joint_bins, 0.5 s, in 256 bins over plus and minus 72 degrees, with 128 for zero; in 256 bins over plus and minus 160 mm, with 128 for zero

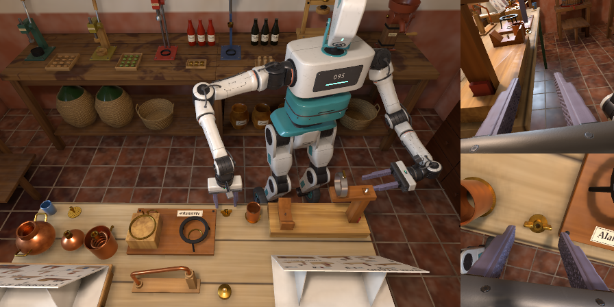R joints 84 85 -104 91 -90 71 15, 375 -535 77, -1 1 -100, -15 -99 -1, 66. L joints 27 23 -20 68 -77 92 87, 450 77 105, -18 -95 -27, -98 19 -3, 52. Torso joints 382. Base. Camera 1001 -664 1113, -65 16 -75, 25 97 -1

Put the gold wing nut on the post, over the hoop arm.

123 125 125 124 129 120 127 132 128 128 128 128 128 128 128 103 128 128 128 128
